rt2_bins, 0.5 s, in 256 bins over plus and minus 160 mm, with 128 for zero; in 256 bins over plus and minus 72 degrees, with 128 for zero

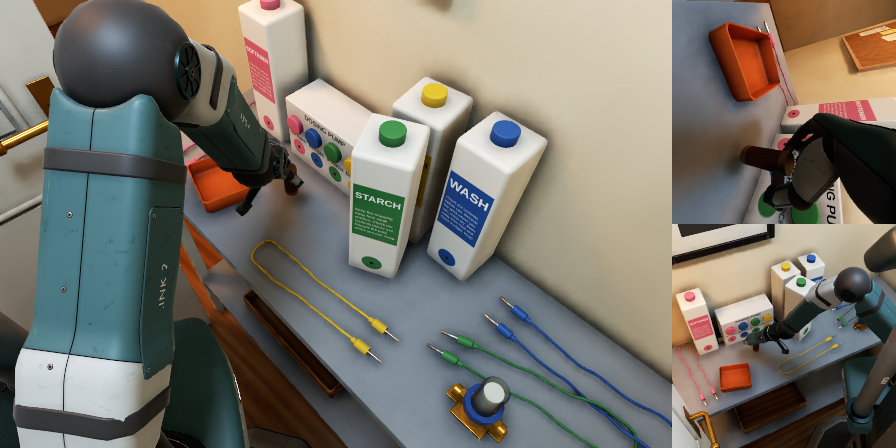R 318 550 84, 56 14 -82, -23 97 0, 15, tips 17 23 107, 18 61 108, 6 44 63. Base. Camera 234 -94 760, 16 58 -80, 96 -27 -1

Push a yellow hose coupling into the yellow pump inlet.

0 129 128 190 128 128 128 254 128 128 128 128 128 128 128 128 128 128 128 128
